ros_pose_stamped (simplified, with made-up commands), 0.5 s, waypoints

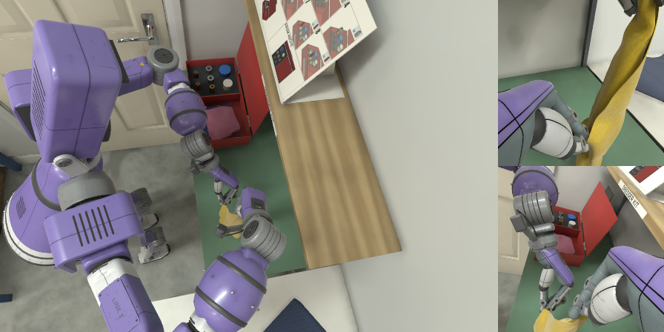R 388 -254 322, -20 8 -98, 60 79 -6, 0, tips 10 54 120, 20 40 121, 3 59 130, -13 47 121. L 376 -188 164, -35 -51 -78, -89 45 11, 0, tips 13 -47 124, 21 -51 126, 4 -50 125, -13 -47 122. Base. Camera 259 -389 1113, 24 28 -93, 89 -43 11
right_pose: {position: {x: 0.3878, y: -0.2542, z: 0.3225}, orientation: {x: -0.320, y: -0.941, z: -0.004, w: 0.109}}
right_gripper: {position: 0.0000}
right_thumb: {thumb_x: 0.0096, thumb_y: 0.0542, thumb_z: 0.1200}
right_index: {index_x: 0.0198, index_y: 0.0400, index_z: 0.1214}
right_middle: {middle_x: 0.0026, middle_y: 0.0588, middle_z: 0.1298}
right_ring: {ring_x: -0.0129, ring_y: 0.0474, ring_z: 0.1215}
left_pose: {position: {x: 0.3764, y: -0.1877, z: 0.1641}, orientation: {x: 0.509, y: -0.795, z: 0.127, w: 0.304}}
left_gripper: {position: 0.0000}
left_thumb: {thumb_x: 0.0132, thumb_y: -0.0466, thumb_z: 0.1237}
left_index: {index_x: 0.0213, index_y: -0.0508, index_z: 0.1258}
left_middle: {middle_x: 0.0042, middle_y: -0.0497, middle_z: 0.1252}
left_ring: {ring_x: -0.0125, ring_y: -0.0473, ring_z: 0.1220}
base: {forward: 0.0000, left: 0.0000, turn_left: 0.000}

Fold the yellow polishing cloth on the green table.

right_pose: {position: {x: 0.3821, y: -0.2552, z: 0.3176}, orientation: {x: -0.381, y: -0.917, z: 0.014, w: 0.119}}
right_thumb: {thumb_x: 0.0168, thumb_y: 0.0607, thumb_z: 0.1177}
right_index: {index_x: 0.0192, index_y: 0.0365, index_z: 0.1195}
right_middle: {middle_x: 0.0045, middle_y: 0.0434, middle_z: 0.1227}
right_ring: {ring_x: -0.0128, ring_y: 0.0472, ring_z: 0.1214}
left_pose: {position: {x: 0.3896, y: -0.1499, z: 0.1843}, orientation: {x: 0.502, y: -0.819, z: 0.067, w: 0.271}}
left_thumb: {thumb_x: 0.0190, thumb_y: -0.0760, thumb_z: 0.1083}
left_index: {index_x: 0.0190, index_y: -0.0301, index_z: 0.1159}
left_middle: {middle_x: 0.0049, middle_y: -0.0412, middle_z: 0.1205}
left_ring: {ring_x: -0.0125, ring_y: -0.0472, ring_z: 0.1220}
base: {forward: 0.0000, left: -0.0002, turn_left: 0.000}
